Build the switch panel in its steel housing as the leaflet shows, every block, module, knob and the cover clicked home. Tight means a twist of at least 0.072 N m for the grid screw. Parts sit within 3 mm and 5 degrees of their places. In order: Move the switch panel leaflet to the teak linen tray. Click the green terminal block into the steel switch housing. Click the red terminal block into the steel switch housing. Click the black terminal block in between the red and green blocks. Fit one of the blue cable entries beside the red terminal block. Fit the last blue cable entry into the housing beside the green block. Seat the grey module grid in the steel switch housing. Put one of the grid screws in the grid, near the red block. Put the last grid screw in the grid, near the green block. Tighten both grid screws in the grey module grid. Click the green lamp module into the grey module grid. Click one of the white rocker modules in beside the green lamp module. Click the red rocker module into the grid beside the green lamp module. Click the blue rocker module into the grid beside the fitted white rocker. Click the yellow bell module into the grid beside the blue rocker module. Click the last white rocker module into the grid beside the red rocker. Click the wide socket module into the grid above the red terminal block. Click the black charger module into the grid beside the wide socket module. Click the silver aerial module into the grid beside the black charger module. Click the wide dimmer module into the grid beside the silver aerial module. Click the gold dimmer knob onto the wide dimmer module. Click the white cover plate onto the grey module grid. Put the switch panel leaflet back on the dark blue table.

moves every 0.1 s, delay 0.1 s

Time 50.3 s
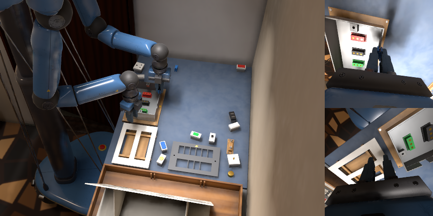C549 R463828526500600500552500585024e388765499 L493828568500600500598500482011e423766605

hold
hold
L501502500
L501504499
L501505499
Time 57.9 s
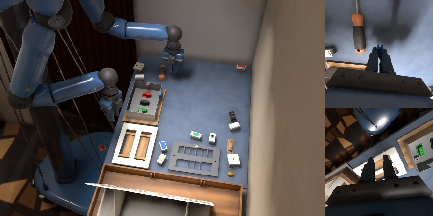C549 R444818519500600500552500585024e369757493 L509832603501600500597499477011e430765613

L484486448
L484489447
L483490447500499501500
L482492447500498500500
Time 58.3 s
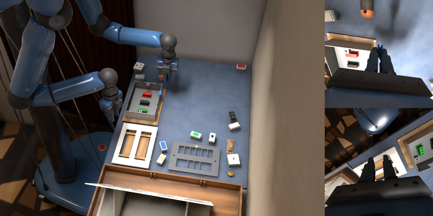C549 R444818519500600500552500585024e369757493 L502826580500600500598500478011e426766608

L482494446
L483497447499499500500
L483499451
L486504461499499501500
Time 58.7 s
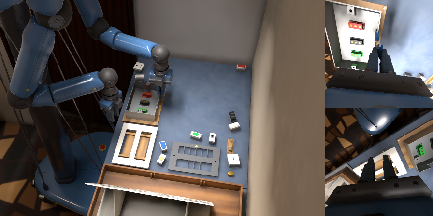C549 R444818519500600500552500585024e369757493 L493823557501600500598500481011e426765601

L490508471
L495513484
L498515495
L500510499
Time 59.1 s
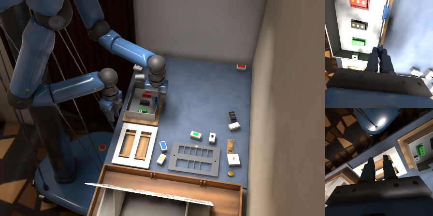C549 R444818519500600500552500585024e369757493 L489827546500600500598500481011e427764596

L500503500500500499500
L500501500
hold
hold
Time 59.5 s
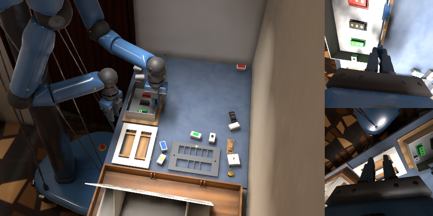C549 R444818519500600500552500585024e368757493 L489829546500600500598500481011e427764596

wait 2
L501503500
L500505500
L500506500
L500506500
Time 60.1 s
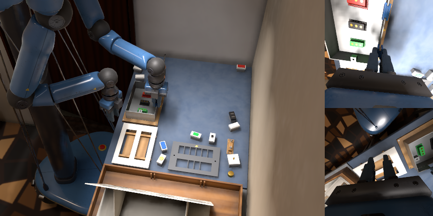C549 R444818519500600500552500585024e368757493 L490829546500600500598500481011e427764596

L500506499
L500506500
L500506500
L500507500
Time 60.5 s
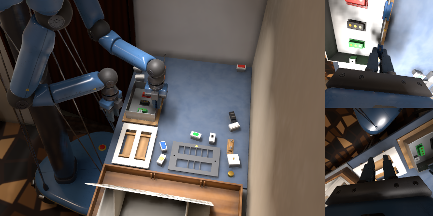C549 R444818519500600500552500585024e368757493 L490832546500600500598500481011e427763596

L500506500
L500506500
L500507500
L500506500
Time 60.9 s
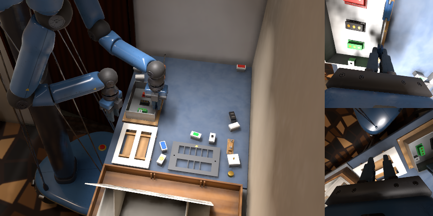C549 R444818519500600500552500585024e368757493 L489834546500600500598500481011e428763596

L500506500
L500506500
L500506500
L500501500
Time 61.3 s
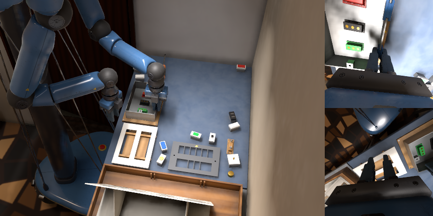C549 R444818519500600500552500585024e368757493 L490836546500600500598500481011e428763595

hold
hold
hold
hold
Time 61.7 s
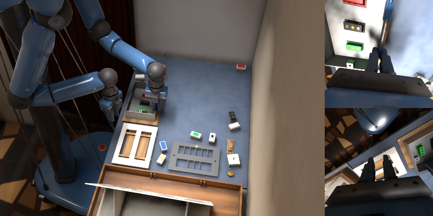C549 R444818519500600500552500585024e368757493 L490836546500600500598500481011e428763595

hold
L500501500500500500510
L500501500500500500508
hold
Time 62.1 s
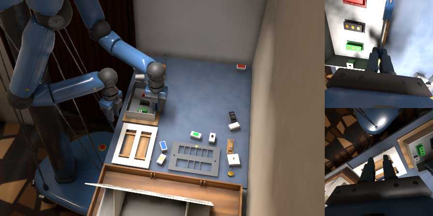C549 R444818519500600500552500585024e368757493 L489836546500600500598500481011e428763595

hold
hold
hold
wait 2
L500491500
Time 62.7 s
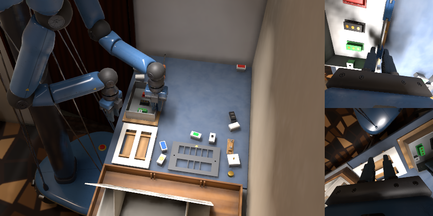C549 R444818519500600500552500585024e368757493 L489836546500600500598500481019e428763595

L500480503
L498477513500499500500
L494478525500498500500
L491479538500496501500
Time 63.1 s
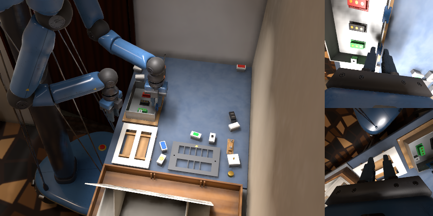C549 R444818519500600500552500585024e368757493 L489828549501600500598499482019e426764598

L490481548500495501500
L489483553500495500500
L488485554501495500500
L488486553501495501500
